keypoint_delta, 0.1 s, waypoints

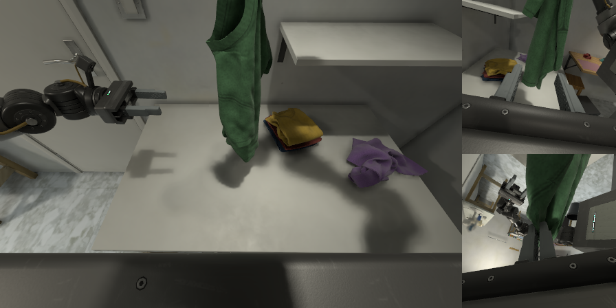R 36 49 344, -67 71 -24, 66 40 -64, 4. L -180 261 344, 100 3 1, 1 0 -100, 52. Base. Head 0 54. Camera 573, 0 81 58, 100 0 0

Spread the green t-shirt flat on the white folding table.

R501500500502502498496498503 L541484506491499478506500468 B500500500 E498495
